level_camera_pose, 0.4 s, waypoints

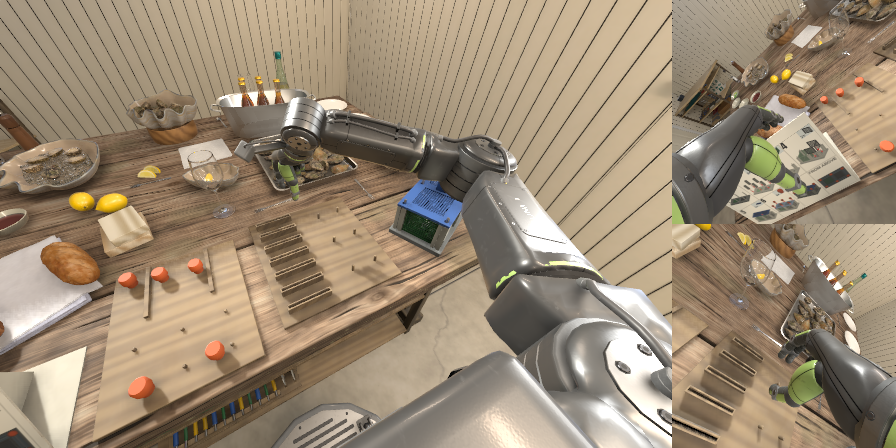R -113 361 482, 3 100 2, -50 -1 86, 44, tips 15 17 124, 24 76 125, 6 76 125, -10 40 66, -21 39 60. L -514 222 47, 0 100 1, 42 1 -91, 96, tips 15 12 123, 21 -106 124, 4 -106 125, -13 -107 122, -28 -104 102. Base. Camera 545, 0 71 71, 100 0 0
R472590370503600502450499586044t500500500i500500500m500500500r500500500l500500500 L372555262500600501542501409096t500500500i500500500m500500500r500500500l500500500 B500500500

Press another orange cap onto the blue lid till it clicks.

R438590354501600503429499570045t500499500i500501500m500501500r500500499
